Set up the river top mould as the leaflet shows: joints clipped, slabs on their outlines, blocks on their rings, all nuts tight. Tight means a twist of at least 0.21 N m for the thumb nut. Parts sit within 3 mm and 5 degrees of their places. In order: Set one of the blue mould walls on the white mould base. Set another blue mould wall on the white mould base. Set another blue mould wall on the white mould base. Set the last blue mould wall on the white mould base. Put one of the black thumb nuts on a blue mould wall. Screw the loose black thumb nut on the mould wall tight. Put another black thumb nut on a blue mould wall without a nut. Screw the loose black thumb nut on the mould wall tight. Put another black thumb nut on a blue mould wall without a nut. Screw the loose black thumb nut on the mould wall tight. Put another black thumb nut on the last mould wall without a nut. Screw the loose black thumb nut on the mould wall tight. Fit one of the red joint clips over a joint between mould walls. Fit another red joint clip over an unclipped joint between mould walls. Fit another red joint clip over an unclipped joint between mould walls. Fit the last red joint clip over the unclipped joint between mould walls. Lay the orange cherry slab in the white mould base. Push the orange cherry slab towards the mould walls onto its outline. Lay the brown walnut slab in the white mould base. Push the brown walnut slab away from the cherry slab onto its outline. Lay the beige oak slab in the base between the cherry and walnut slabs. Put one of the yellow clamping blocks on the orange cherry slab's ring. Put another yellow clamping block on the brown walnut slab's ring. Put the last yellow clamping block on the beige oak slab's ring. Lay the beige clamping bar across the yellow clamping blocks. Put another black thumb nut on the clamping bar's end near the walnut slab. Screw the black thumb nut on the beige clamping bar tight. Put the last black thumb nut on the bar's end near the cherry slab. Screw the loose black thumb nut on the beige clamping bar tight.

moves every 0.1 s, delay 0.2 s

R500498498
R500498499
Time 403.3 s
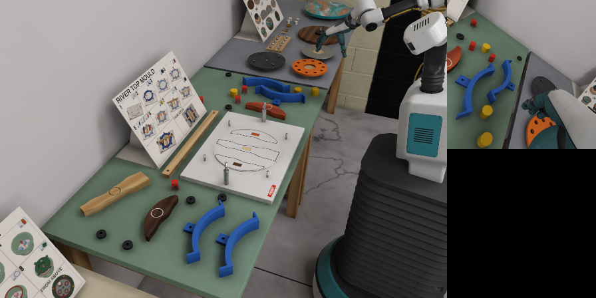C538 R613684656500600500415500552096t515488623i521606624m504606625r487607622l472604602e706612614

R501496501501500500500
R502492504502499501500
R504488508503499502500
R506484513503499502500
R508481517504499502500
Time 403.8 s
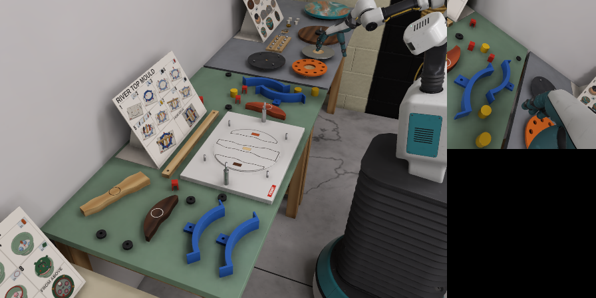C538 R613682657500600502414499552096t515488623i521606624m504606625r487607622l472604602e709613615

R510478521506499503500
R513476524507499503500
R516475528507499503500
R520474531507499503500
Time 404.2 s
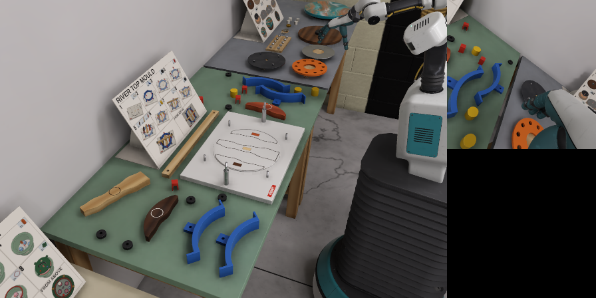C538 R617675665496600508414492550096t515488623i521606624m504606625r487607622l472604602e716619620

R523475534507500503500
R527477537507501503500
R530481538507501503500
R533485539506501502500
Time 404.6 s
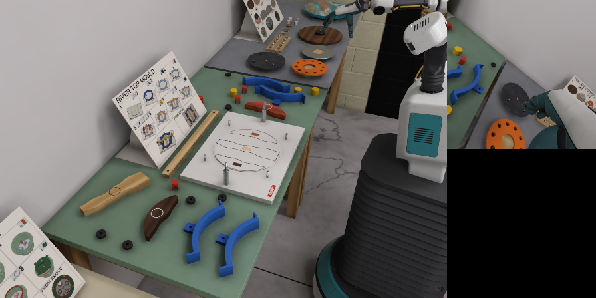C538 R626665681491598518414483549096t515488623i521606624m504606625r487607622l472604602e725631627

R534490539505502501500
R534496538504502500500
R532503536
R531510535501501500500
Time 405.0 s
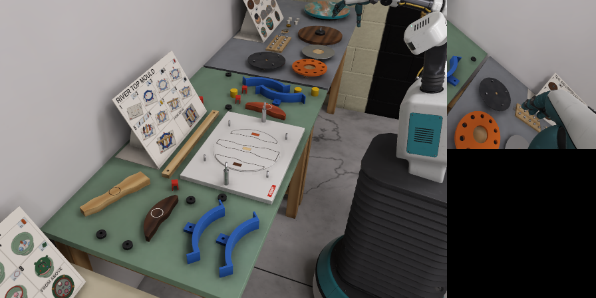C538 R638661695489597524416478549096t515488623i521606624m504606625r487607622l472604602e730649635

R527516532499501499500
R522522528498500498500
R517525523497498497500e480544517
R510529519496497497500e475541516
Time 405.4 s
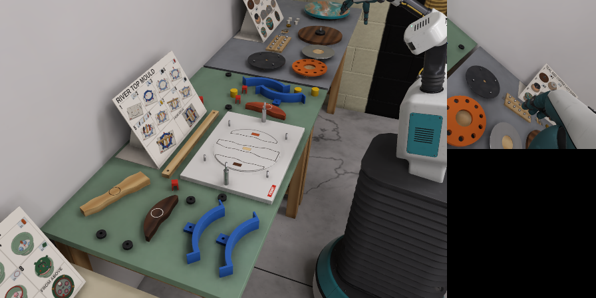C538 R651667711489597523416479550096t515488623i521606624m504606625r487607622l472604602e727669644

R506531515495496496500e473535514
R500532510494495496500e469535513
R495531506494494496500e468530511
R491530503494493496500e467527509
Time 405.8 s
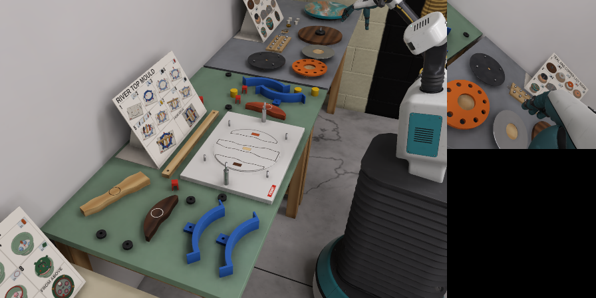C538 R653678717492598517413484547096t515488623i521606624m504606625r487607622l472604602e717684649

R488527500494492496500e467522507
R486524497494492496500e468520506
R486519495495493497500
R487516494496493497500
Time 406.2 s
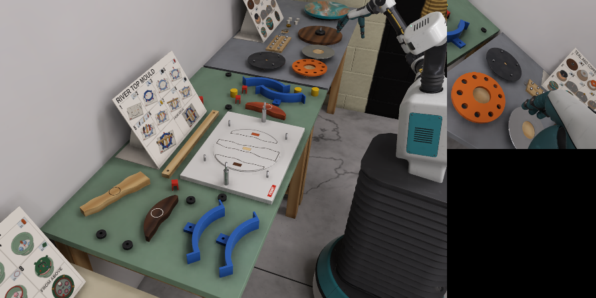C538 R649691718495600508408493539096t515488623i521606624m504606625r487607622l472604602e705693652

R488512494497494497500
R489510494497495498500
R492507494498496498500
R495503496499497499500
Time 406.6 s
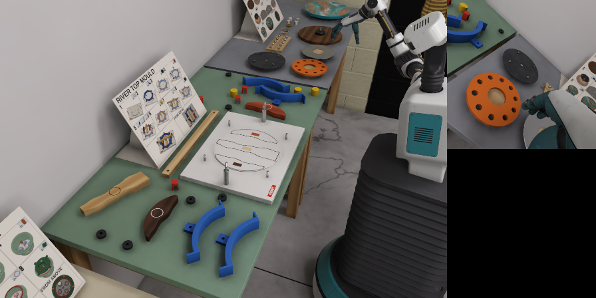C538 R644697717499600502405498531096t515488623i521606624m504606625r487607622l472604602e696697653

R498500497
hold
hold
hold
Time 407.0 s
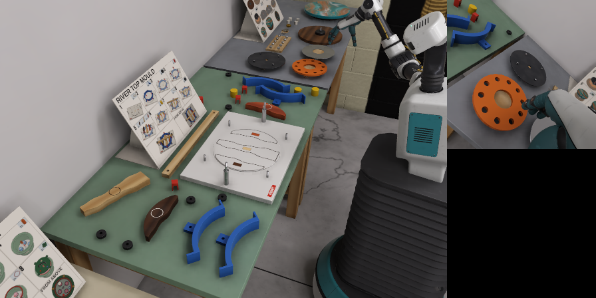C538 R642699716500600500404500528096t515488623i521606624m504606625r487607622l472604602e694698653

hold
hold
R501496497
R501496496
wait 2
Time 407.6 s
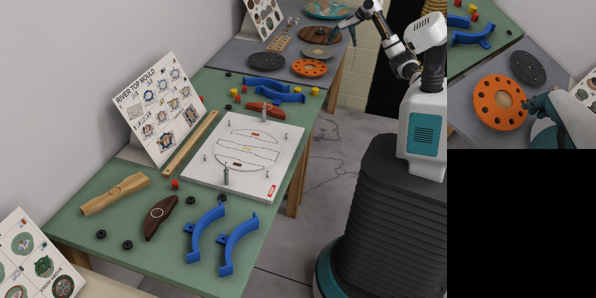C538 R643699715500600500404500528096t515488623i521606624m504606625r487607622l472604602e694698653

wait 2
Rr500497501
Ri501500500m501500500r500476499l501488505
Ri502500500m502500500r501442481l504457504
Ri502500500r502440455l507437480
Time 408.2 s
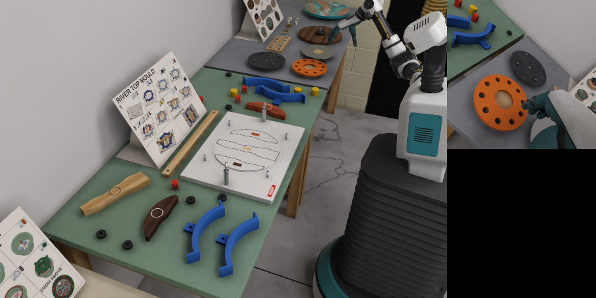C538 R643699715500600500404500528096t515488623i521606624m504606625r487599623l472602604e694698653

Rr503462450l506450456
Rr501489468l503478458
Rr501499489l500498477
Rl500501492
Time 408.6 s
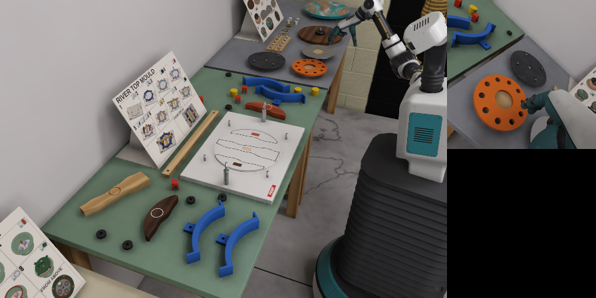C538 R643699715500600500404500528096t515488623i523606624m506606625r490539572l479537568e694698653

Rr500500498l500501497
R500499498r500501496l501501498
Re500498499
Rr500500498l500500499e502495498
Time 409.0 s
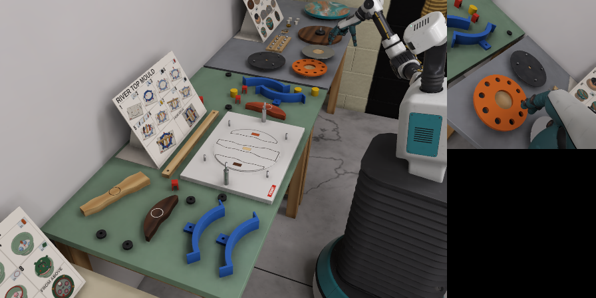C538 R642699715500600500404500528096t515488623i523606624m506606625r490540569l479539561e694698653

R501498498500500500500r500500499e504492497
Re505491496
Re506491496
Re506489495
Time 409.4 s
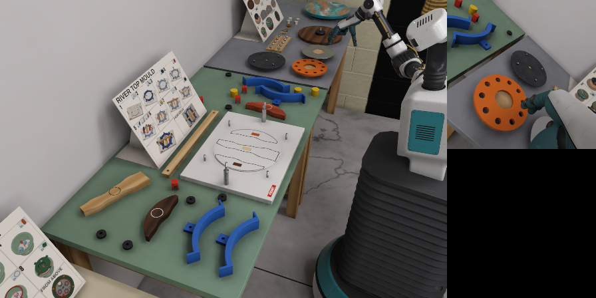C538 R643699715500600500404500528096t515488623i523606624m506606625r490540566l478539560e696695652

R500500499e507488495
Re507486494
R501500498e506486494
Re506486494
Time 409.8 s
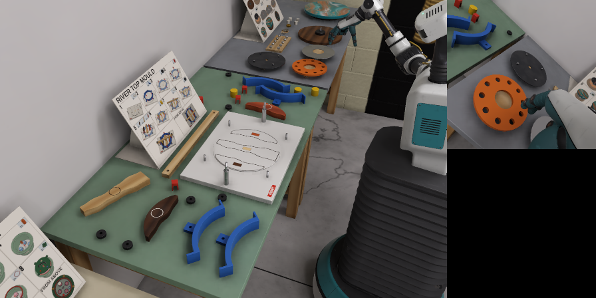C538 R643699716500600500404500528096t515488623i523606624m506606625r490540566l478539560e699690650

Re505486494
Re504486494
Re503485494
Re503485494
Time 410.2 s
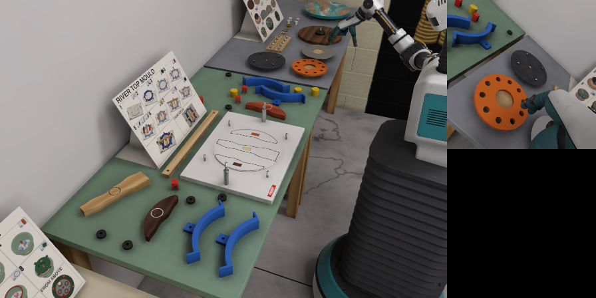C538 R643699715500600500404500528096t515488623i523606624m506606625r490540566l478539560e702685648

Re502485494
Re501485494
R501498498e501485494
Re500485495
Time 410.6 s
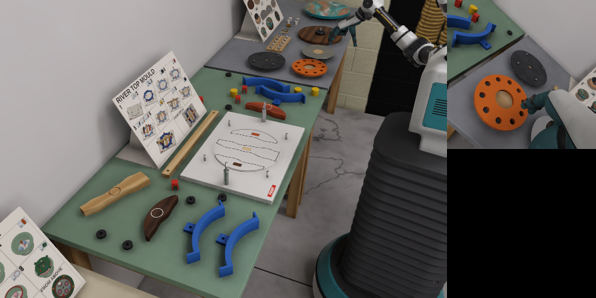C538 R643699715500600500404500528096t515488623i523606624m506606625r490540566l478539560e703679646

Re500485495
R500498498e499486495
Re499488496
R500498498e499491497
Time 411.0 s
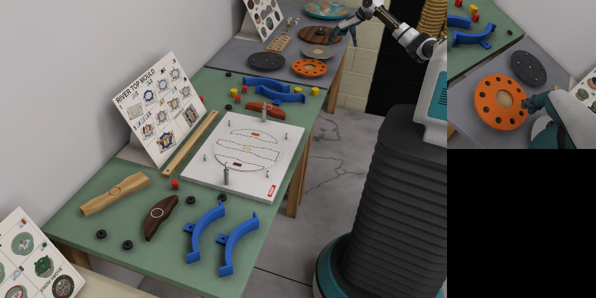C538 R643699715500600500404500528096t515488623i523606624m506606625r490540566l478539560e703673644

Re499492498
hold
R500496498e499495499
hold
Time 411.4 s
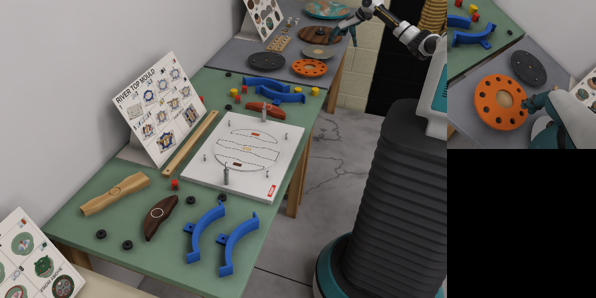C538 R643699716500600500404500528096t515488623i523606624m506606625r490540566l478539560e703670642

hold
hold
hold
hold
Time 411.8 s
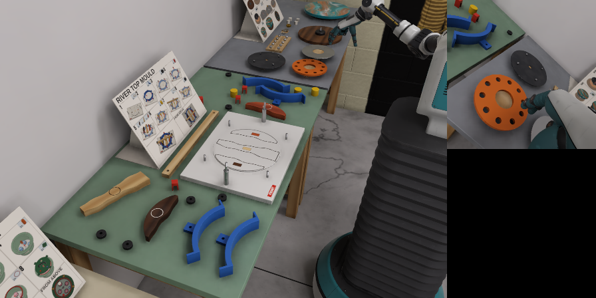C538 R643699715500600500404500528096t515488623i523606624m506606625r490540566l478539560e703670642

hold
B500496506
B500490516
R501499500 B500483528
B500476538
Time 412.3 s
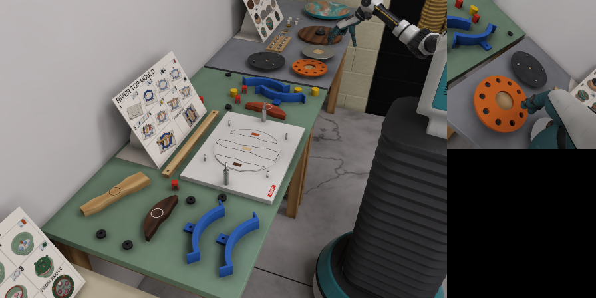C538 R638698716500600500403500525096t515488623i523606624m506606625r490540566l478539560e701669644

B500470549
B500464558
B501459566
B501457570
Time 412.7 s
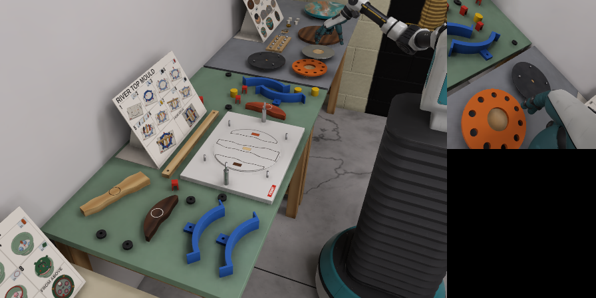C538 R620699720500600500401500513096t515488623i523606624m506606625r490540566l478539560e691669658

B501453577
B501452578
B502451579
B502453577
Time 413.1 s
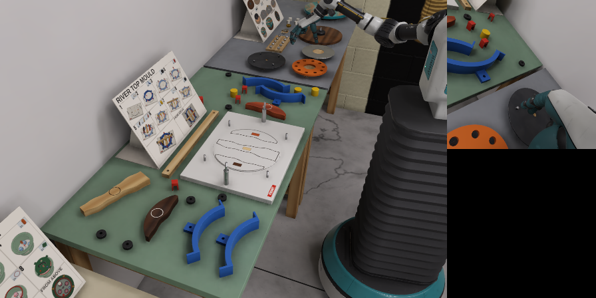C538 R589699721500600500400500491096t515488623i523606624m506606625r490540566l478539560e671669675

B502454575
B501457569
B501461563
B500466557
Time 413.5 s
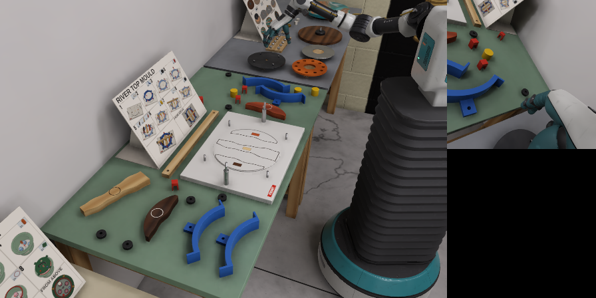C538 R557699715500600500405500469096t515488623i523606624m506606625r490540566l478539560e648670688

B500471548
B500477537
B500484525
B500492514
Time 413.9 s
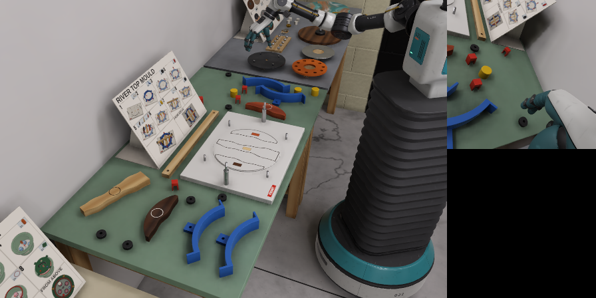C538 R536699707500600500411500455096t515488623i523606624m506606625r490540566l478539560e631670694

hold
hold
hold
hold
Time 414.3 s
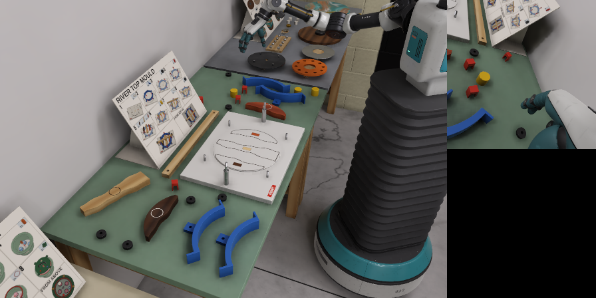C538 R534699705500600500411500454096t515488623i523606624m506606625r490540566l478539560e628670694

hold
hold
hold
hold
